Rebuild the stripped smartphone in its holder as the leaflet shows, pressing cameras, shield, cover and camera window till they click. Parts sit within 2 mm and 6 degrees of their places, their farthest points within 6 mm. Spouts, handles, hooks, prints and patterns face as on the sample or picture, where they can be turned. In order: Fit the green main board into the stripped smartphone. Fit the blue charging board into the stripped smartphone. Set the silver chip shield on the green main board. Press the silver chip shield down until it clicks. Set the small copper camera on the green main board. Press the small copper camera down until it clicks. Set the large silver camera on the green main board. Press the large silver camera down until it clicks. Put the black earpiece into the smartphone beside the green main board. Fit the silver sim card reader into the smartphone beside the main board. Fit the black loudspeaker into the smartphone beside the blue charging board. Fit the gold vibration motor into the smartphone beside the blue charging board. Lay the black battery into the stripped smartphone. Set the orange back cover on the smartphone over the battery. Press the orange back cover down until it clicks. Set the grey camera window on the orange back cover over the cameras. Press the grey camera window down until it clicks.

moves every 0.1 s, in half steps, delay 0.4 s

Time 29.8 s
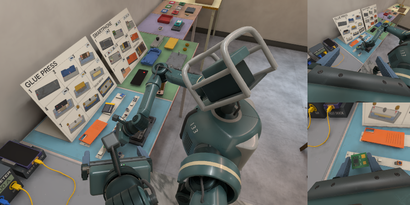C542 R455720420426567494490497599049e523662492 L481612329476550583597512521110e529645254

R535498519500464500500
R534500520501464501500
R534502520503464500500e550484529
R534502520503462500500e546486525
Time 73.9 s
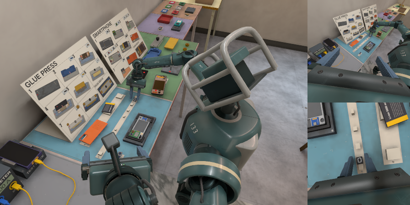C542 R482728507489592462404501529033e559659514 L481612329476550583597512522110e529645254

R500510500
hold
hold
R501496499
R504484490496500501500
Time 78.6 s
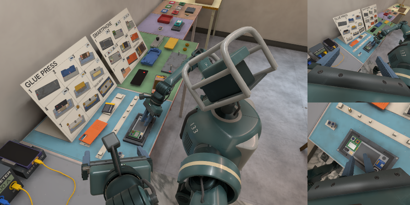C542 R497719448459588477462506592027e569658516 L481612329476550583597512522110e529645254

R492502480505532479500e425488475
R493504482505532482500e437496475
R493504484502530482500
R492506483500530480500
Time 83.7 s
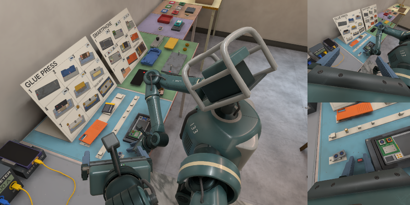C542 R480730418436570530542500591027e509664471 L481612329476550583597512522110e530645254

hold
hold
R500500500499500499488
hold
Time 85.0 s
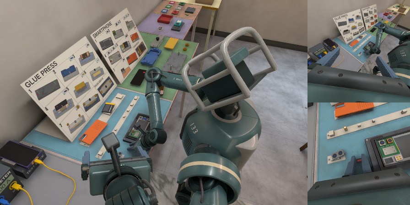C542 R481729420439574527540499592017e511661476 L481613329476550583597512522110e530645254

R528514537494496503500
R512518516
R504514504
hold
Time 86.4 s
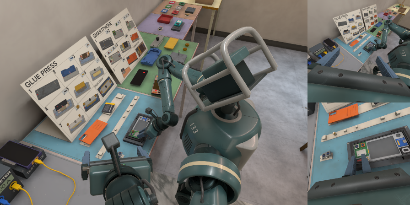C542 R492725435435574518535508593017e525657495 L481612329476550583597512522110e529645254

hold
hold
hold
R490490498500500500503
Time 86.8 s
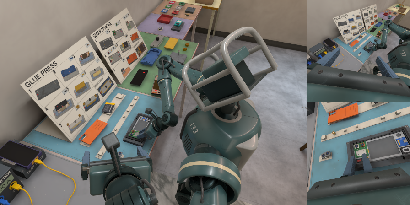C542 R492725435435574518535508593022e525657495 L481612329476550583597512522110e529645254

R477480494
R452478488503500497500
R427480482504500496500
R411484480504500496500e471476467
R407492479504500496500e468480464
R406498477503500497500e468492459
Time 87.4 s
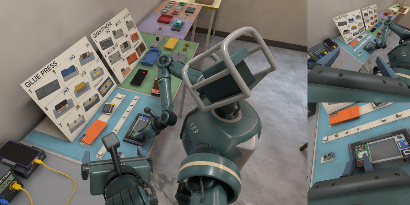C542 R488723434435574518535508593025e524654493 L481612329476550583597512522110e529645254

R408506477503500497500e469502460
R414516480504498496500e471510456
R424526482e472516457
R449528488501500499500
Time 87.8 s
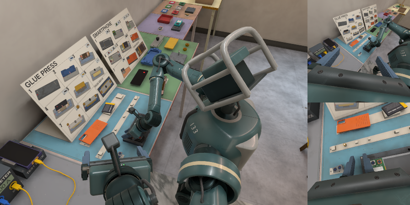C542 R468720429438575521535503594025e517651485 L481612329475550583597512522110e529645254

R476526495
R494518500
hold
hold
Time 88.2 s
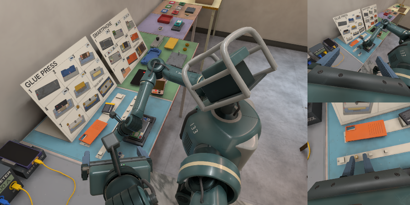C542 R450724425440577522535501594025e511654476 L481613329476550583597512522110e530645254

hold
R500508500
R500512500500500500484
R500510500
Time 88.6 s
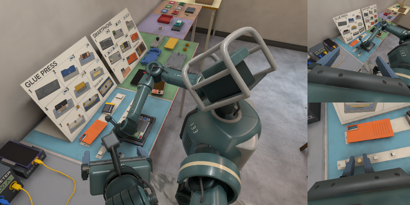C542 R449727425440577522535500594025e510655476 L481612329476550583597512522110e530645254

hold
hold
R500498500
R507486507
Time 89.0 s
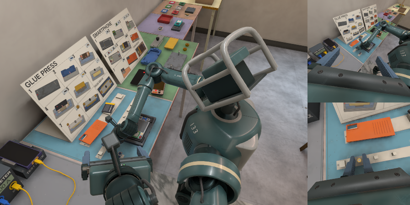C542 R449728425440577522535500594014e510656475 L481612329476550583597512522110e530645254

R517472517503500500500
R539468540504500499500
R560468562506500497500e540466561
R571476576506500497500e551468567
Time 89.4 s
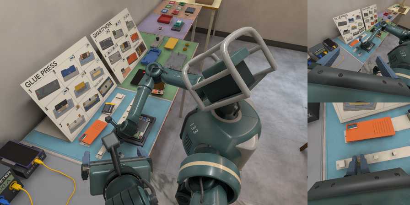C542 R449727425440577522535500594011e511656476 L481613329476550583597512522110e530645254

R574486579506500497500e558476569
R575494580507500496500e565484567
R575498580507500496500e573488566
R575502580507500496500e578494561
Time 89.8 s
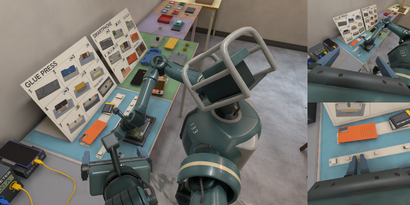C542 R461721437441576525535496594011e519649488 L481612329476550583597512521110e529645254

R574506579509500497500e584498558
R567514572507502499500e581508549
R556518560506502497500e583530542
R538520539
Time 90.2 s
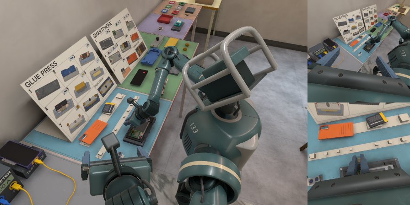C542 R478720455442576529534491594011e535646503 L481612329476550583597512521110e529645254

R519518520
R506510506
R501506501
hold
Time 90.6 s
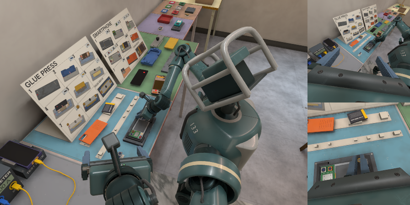C542 R490724468444576532535487593011e552651512 L481613329476550583597512521110e529645254

hold
hold
hold
hold
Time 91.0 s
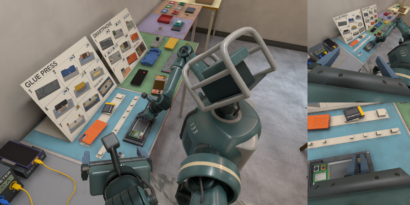C542 R491725469444576532535486593011e553652512 L481612329476550583597512522110e530645254

R499502501
R499504501
R500504500500500500505
hold
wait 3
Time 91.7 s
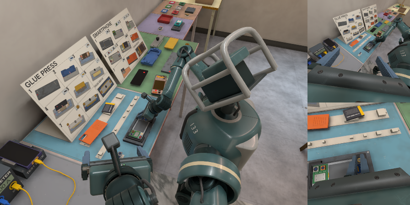C542 R491726469444576532535486593011e553652512 L481612329476550583597512522110e530645254

hold
hold
R493492504500506500500
R484484507500512500500
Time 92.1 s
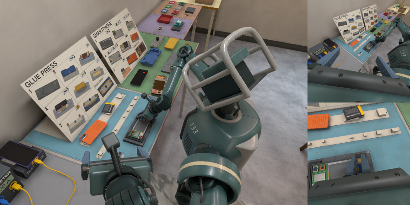C542 R491726469444576532535486593016e553652512 L481612329476550583597512522110e530645254

R473480512500522503500
R462482518499532504540
R457486522497536503540
R457490522497538503540e454494478
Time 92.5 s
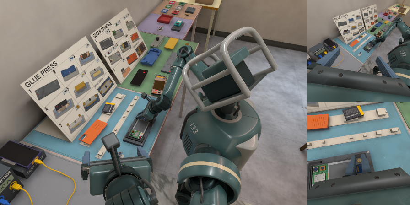C542 R490725470445576534538486592016e551651512 L481612329476550583597512522110e530645254

R456492521499538504540
R456494521499538504537
R457496522499536504500
R457496522500536506500
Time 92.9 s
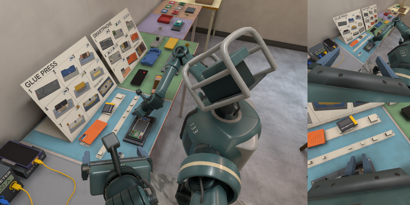C542 R481721474453576545559489580029e542650508 L481613329475550583597512522110e529645254

R457496522501538504500
R457498519500538503500
R457500519500536506500
R459502521501536504500
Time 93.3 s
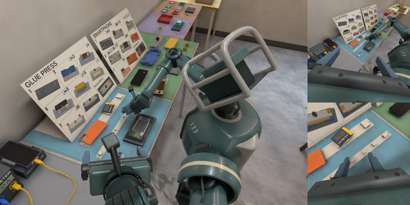C542 R472720479465575557580492560065e533652502 L481612329476550583597512522110e529645254

R459502521501536504500e458508460
R456502521501536504500
R456504521501536504500
R457508519501538504500
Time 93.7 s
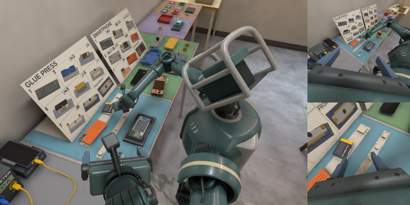C542 R462719483480574565594495535071e524655494 L481612329476550583597512522110e529645254

R457512519503536506500
R462518518504532504500
R472522514503524503500
R483522508501514501500
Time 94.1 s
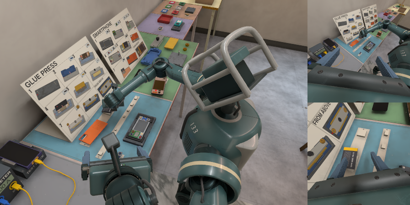C542 R453720487498573568600497506071e515658483 L481612329476550583597512522110e529645254

hold
R499504501
R500500503
hold
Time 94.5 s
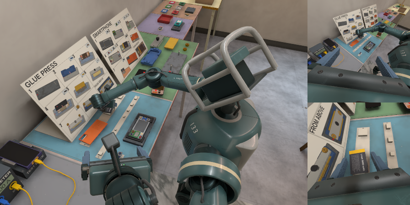C542 R445725490512572568599499484071e509664470 L481613329476550583597512522110e529645254

hold
hold
R500506500
R500510500
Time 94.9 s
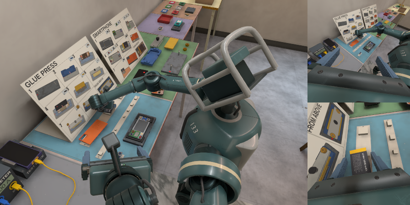C542 R445726491512572569599500483071e509664470 L481612329476550583597512522110e529645254

R499512499
R497510500
R500506500
hold
hold
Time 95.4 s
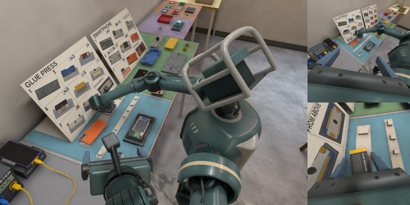C542 R445727491512572569599500483071e508666469 L481612329476550583597512521110e529645254

R499500501500500500484
hold
hold
hold
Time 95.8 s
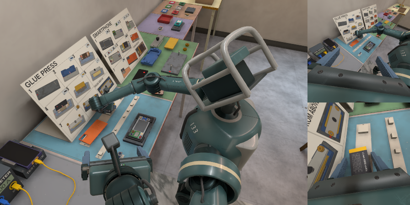C542 R445728491512572569599500483071e508666469 L481612329476550583597512521110e529645254

R501498499
R503490497499496501500
R506482494499488501500
R511480492500476500500
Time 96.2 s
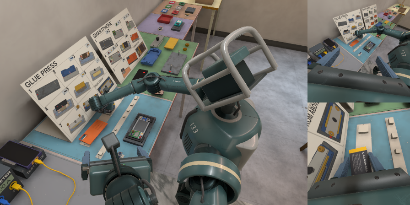C542 R445728491512572569599500483057e508666469 L481612329476550583597512521110e529645254

R517482486500468500500
R519484485500464500500
R520488483500464500500
R520490483500464500500
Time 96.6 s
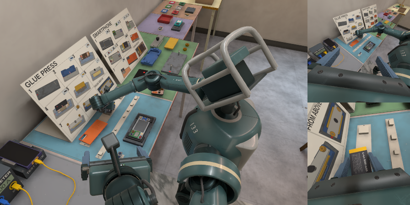C542 R446726490507572569600500490057e511662476 L481612329476550583597512521110e529645254

R520492483500462500500
R520494483501462499500
R520494483501462499500
R519494482499464499500
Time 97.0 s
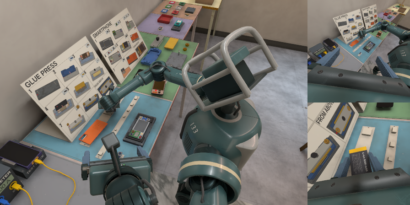C542 R450722487487572568598500518057e518657487 L481612329476550583597512521110e529645254

R519496482499464499500e533482532
R520496483500462500500e535482530
R520496483500462500500e538486530
R520496483500464500500
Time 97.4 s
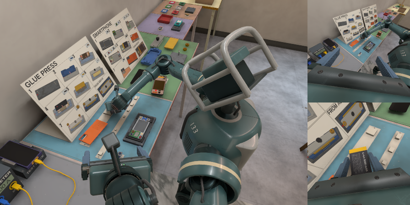C542 R454721483468572562589500546057e526654496 L481612329476550583597512521110e529645254

R520498483500464500500
R519496482500462500500
R519496482500462500500
R521498482500462500500
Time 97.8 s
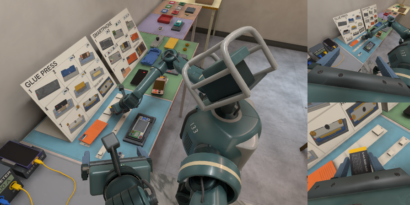C542 R459720479452572551572500569057e534651502 L481612329476550583597512521110e529645254

R521498482500462500500
R521498482500464500500e545490520
R521498482500464500500
R521500482500462500500
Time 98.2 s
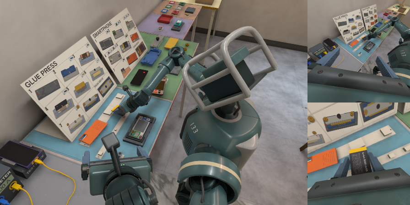C542 R463719475440572535549500587057e544650508 L481612329476550583597512521110e529645254

R521500482500462500500e553512518
R520500483500462500500e552516516
R521500482499462499500e549514513
R521498482500464500500e544506511
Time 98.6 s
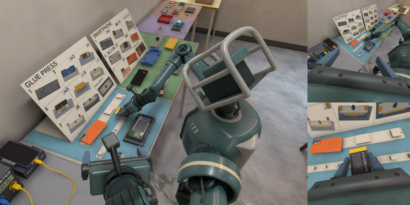C542 R468719471432572516523499597057e554649513 L481612329476550583597512521110e529645254

R523500483500464500500e540504506
R521500482500462500500e537504506
R521500482500462500500
R523502483500462500500e524498502
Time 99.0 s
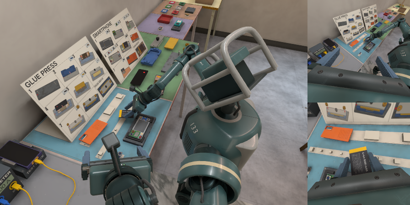C542 R473719467431572496493500600057e565652516 L481612329476550583597512522110e529645254

R521502485500462500500e521502502
R523502483500462500500e516504499
R523502483501462501500
R523504483501462501500
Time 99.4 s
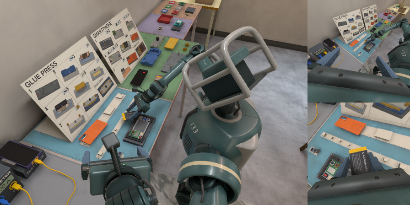C542 R478719463435572476465500594057e572652517 L481612329476550583597512521110e529645254

R523504481500462500500
R524504482500462500500
R524504482500460500500
R524506482500460500500
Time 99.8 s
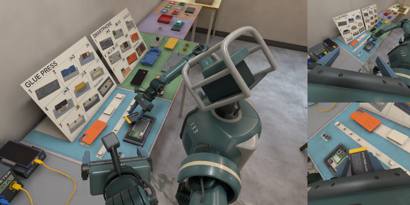C542 R483719460444572459440500580057e575652517 L481612329476550583597512521110e529645254

R523508481500462500500
R521510485500466500500
R519510488500470500500
R513510490500480500500
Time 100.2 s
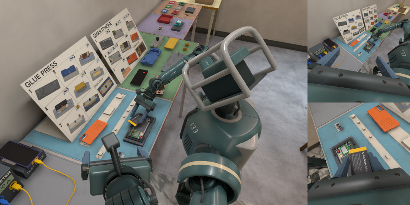C542 R488720455459572444420500559057e574654517 L481612329476550583597512521110e529645254

R507510496500490500500
R501508499500496500500
R500504500
hold
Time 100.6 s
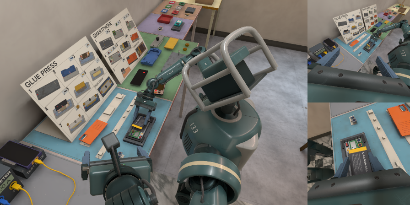C542 R492722452473571435408500538057e571655516 L481612329476550583597512522110e529645254

hold
R501504499500498500500
R503508497
R501506499
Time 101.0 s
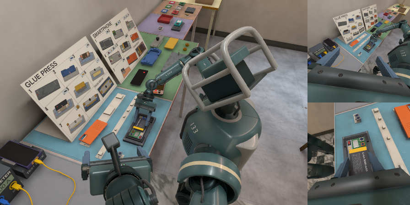C542 R493724452475571434406500535057e570656516 L481612329476550583597512522110e529645254

R500504500
hold
R500500500
hold
hold
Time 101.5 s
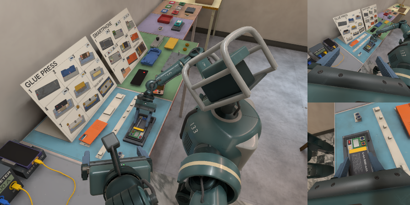C542 R493725452476571434406500535057e570656516 L481612329476550583597512521110e529645254

R500500500501498499500
R500500500500498497505
hold
R499498499
R489490497
R470482495497502500500
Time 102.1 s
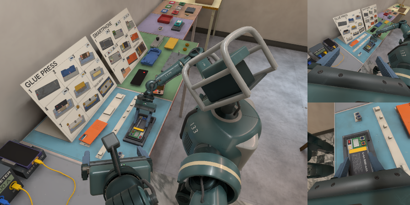C542 R493725452477572434406501534058e569656516 L481612329476550583597512521110e529645254

R439478492494504503500
R412480487493504504524e431500486
R398486484490504504500e420506478
R393490484490506504500
